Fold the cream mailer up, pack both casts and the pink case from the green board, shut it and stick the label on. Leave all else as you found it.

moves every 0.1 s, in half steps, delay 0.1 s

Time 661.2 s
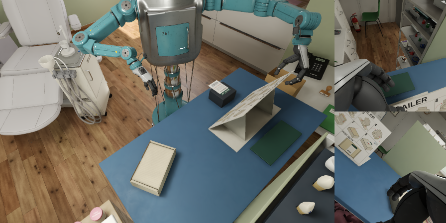C551 R465682432513597482559478422058t515510624i521583626m505583625e376639486 L613643405440578485436463567044t515482624i521424625m504424625e613609500

hold
L500500500
hold
B499495506
B497486518
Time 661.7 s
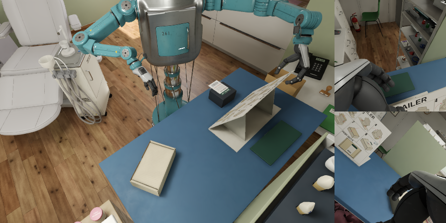C551 R466682432513597482559478422058t515510624i521583626m505583625e376639485 L614643406439578485435463567044t515482624i521424625m504424625e613609501

B495476531
B494466542
B493458551
B492452560
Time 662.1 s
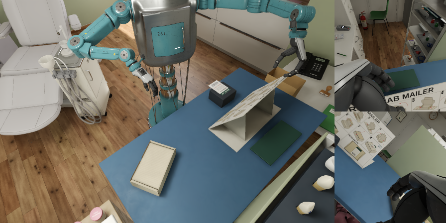C551 R466682430515597484568478430058t515510624i521583626m505583625e370639472 L616643422442578478428463559044t515482624i521424625m504424625e604609516

B491446568
B491442573
B491440576
B491439576
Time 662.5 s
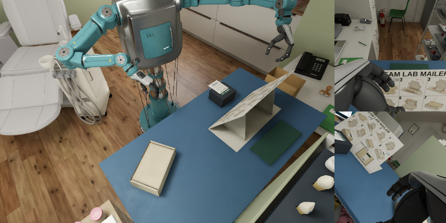C551 R467682426519597488581478446058t515510624i521583626m505583625e365639446 L615643450448578465417463542044t515482624i521424625m504424625e583609539

B491440575
B492443572
B492448566
B493454559
